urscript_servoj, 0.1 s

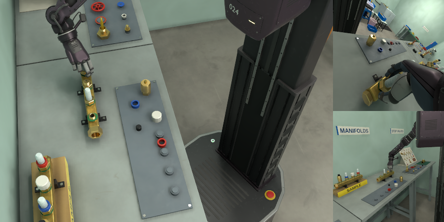R joints 48 57 -86 41 -42 69 54, 396 -411 83, 1 0 -100, 6 100 0, 38, tips 13 14 104, 20 65 105, 5 65 105, -8 34 55, -18 33 50. Torso joints 850. Base. Camera 786 499 1123, -38 -46 -80, -77 63 0
servoj([0.8419, 1.0016, -1.5033, 0.7218, -0.7245, 1.2122, 0.9409])
rq_move(134)
set_thumb([0.013, 0.014, 0.104])
set_index([0.020, 0.065, 0.105])
set_middle([0.005, 0.065, 0.105])
set_ring([-0.008, 0.034, 0.055])
set_little([-0.018, 0.033, 0.050])
set_torso([0.850])
set_base([0.000, 0.000, 0.0000])

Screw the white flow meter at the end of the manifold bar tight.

servoj([0.8442, 1.0020, -1.5054, 0.7261, -0.7248, 1.2083, 0.9474])
rq_move(133)
set_thumb([0.012, 0.014, 0.104])
set_ring([-0.008, 0.034, 0.054])
set_base([0.000, 0.000, -0.0003])
